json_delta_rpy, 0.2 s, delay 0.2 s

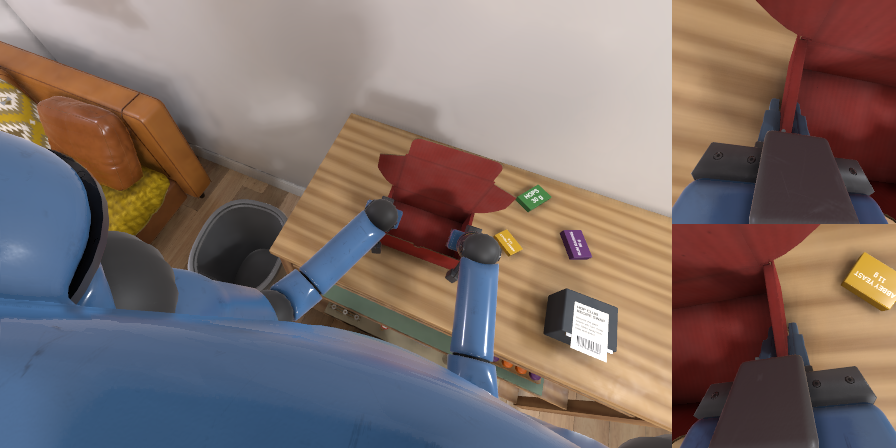R 543 -194 28, 53 -4 -84, -4 -100 2, 14. L 556 36 27, 54 0 -84, -5 -100 -3, 14. Base. Camera 88 22 825, 43 15 -89, 33 -94 0

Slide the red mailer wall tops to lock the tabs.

{"right": {"position": {"x": 0.0, "y": -1.5, "z": 0.0}, "grip": 0.12}, "left": {"position": {"x": -0.1, "y": -1.5, "z": 0.0}, "grip": 0.13}}
